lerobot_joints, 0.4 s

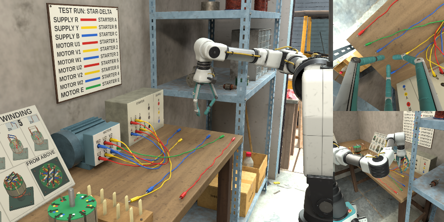R joints 93 78 -78 119 88 -99 18, 508 -445 135, 6 -7 -100, 93 37 3, 28, tips 0 -20 199, 18 10 199, -18 10 200. Torso joints 277. Base. Camera 74 900 533, 40 -88 -27, -91 -41 -1
{"j1.pos": 93.0, "j2.pos": 78.4, "j3.pos": -78.0, "j4.pos": 119.2, "j5.pos": 88.1, "j6.pos": -98.6, "j7.pos": 18.3, "grip.pos": 16, "thumb_x.pos": 0.0, "thumb_y.pos": -20.1, "thumb_z.pos": 199.2, "index_x.pos": 17.9, "index_y.pos": 10.5, "index_z.pos": 199.4, "middle_x.pos": -17.8, "middle_y.pos": 10.3, "middle_z.pos": 199.7, "t1.pos": 277.2, "forward.pos": 0.0, "left.pos": 0.0, "turn_left.pos": 0.0}

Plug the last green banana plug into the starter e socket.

{"j1.pos": 88.2, "j2.pos": 86.9, "j3.pos": -79.8, "j4.pos": 122.1, "j5.pos": 87.2, "j6.pos": -96.5, "j7.pos": 37.5, "grip.pos": 16, "thumb_x.pos": 0.0, "thumb_y.pos": -19.9, "thumb_z.pos": 199.2, "index_x.pos": 17.6, "index_y.pos": 10.4, "index_z.pos": 199.4, "middle_x.pos": -18.1, "middle_y.pos": 10.1, "middle_z.pos": 199.7, "t1.pos": 277.2, "forward.pos": 0.0, "left.pos": 0.1, "turn_left.pos": 0.0}
